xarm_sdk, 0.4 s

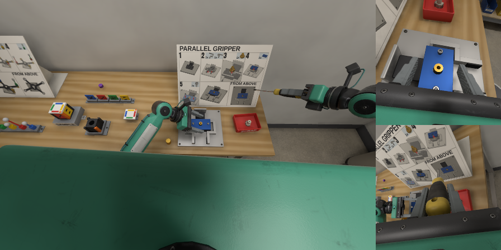R 494 -349 240, 60 51 -62, 17 -84 -52, 33. L 448 -38 45, 5 -81 -58, -100 -5 0, 74. Base. Head 4 63. Camera 116 2 677, 45 3 -89, 6 -100 0
right.set_servo_cartesian([494.3, -349.2, 240.0, -140.1, -36.3, -14.6])
right.set_gripper_position(252)
left.set_servo_cartesian([448.0, -38.2, 44.8, -179.7, -54.3, -87.2])
left.set_gripper_position(575)
base.move(0.0, 0.0, 0.0)
head.move(3.6, 63.0)

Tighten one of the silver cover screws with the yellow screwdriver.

right.set_servo_cartesian([489.7, -317.7, 239.7, -148.1, -36.3, -6.0])
right.set_gripper_position(2)
left.set_servo_cartesian([447.4, -24.0, 64.2, -179.6, -54.9, -87.2])
base.move(0.1, -0.2, 0.0)
head.move(3.4, 62.9)
